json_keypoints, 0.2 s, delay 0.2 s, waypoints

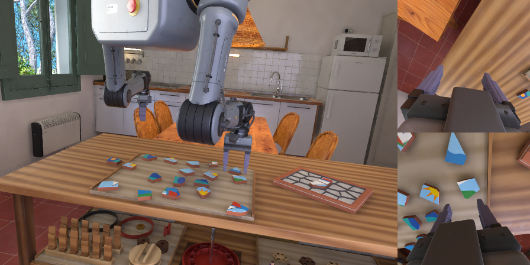R 269 -186 74, 0 0 -100, 52 -85 1, 62. L 389 495 133, 0 0 -100, -57 -82 0, 94. Base. Camera -558 -682 423, 75 62 -23, 65 -76 7
{"right": {"points": [268.1, -185.2, 193.5, 247.5, -151.0, 73.3, 289.8, -220.7, 73.8]}, "left": {"points": [389.1, 495.1, 252.5, 356.7, 447.5, 132.8, 421.2, 541.5, 132.3]}, "base": [0.0, 0.0, 0.000]}

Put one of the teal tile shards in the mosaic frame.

{"right": {"points": [202.2, -112.8, 193.6, 173.5, -84.1, 73.5, 231.6, -141.4, 73.7]}, "left": {"points": [389.0, 495.2, 252.8, 356.7, 447.7, 133.0, 421.2, 541.7, 132.6]}, "base": [0.0, 0.2, 0.000]}
